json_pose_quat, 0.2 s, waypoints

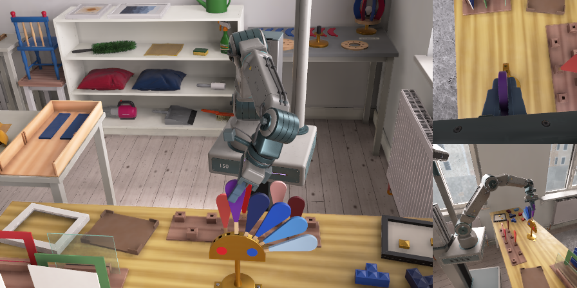R 635 108 316, 10 -47 -88, -98 -19 0, 7. Base. Camera 1543 388 1025, -81 -28 -51, -31 95 -4
{"arm": {"position": [0.635, 0.108, 0.316], "rotation": [0.155, 0.749, -0.615, 0.192], "gripper": 0.007}, "base": [0.000, 0.000, 0.000]}

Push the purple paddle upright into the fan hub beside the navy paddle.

{"arm": {"position": [0.635, 0.108, 0.296], "rotation": [0.151, 0.751, -0.614, 0.190], "gripper": 0.000}, "base": [0.000, 0.000, -0.001]}
